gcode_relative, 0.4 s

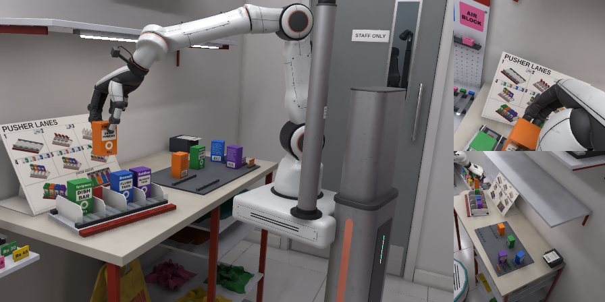R 497 428 287, -1 22 -98, 100 -1 -1, 40, tips 21 35 177, 34 97 178, 9 96 178, -14 61 80, -31 60 72. Base. Camera -583 1188 513, 61 -76 -22, -77 -63 5

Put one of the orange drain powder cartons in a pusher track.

G91 G1 X-2.5 Y7.0 Z-67.2 A-0.4 B-0.1 C-1.3 S25.4
